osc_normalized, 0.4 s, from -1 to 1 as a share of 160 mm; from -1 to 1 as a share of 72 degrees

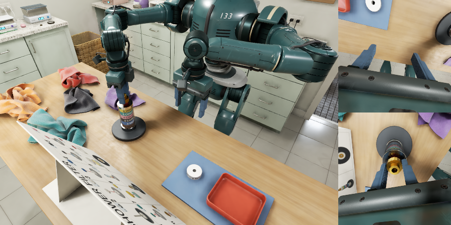R 543 -90 167, -1 1 -100, -89 -45 0, 32. L 468 144 191, 1 -1 -100, 0 -100 1, 80. Base. Camera 918 413 610, -60 -47 -65, -62 78 1

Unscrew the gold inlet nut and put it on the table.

[0.000, 0.003, 0.002, 0.010, -0.009, 0.712, 0.58, 0.000, 0.000, 0.000, 0.000, 0.000, 0.000, -0.45, 0.000, 0.000, 0.000]
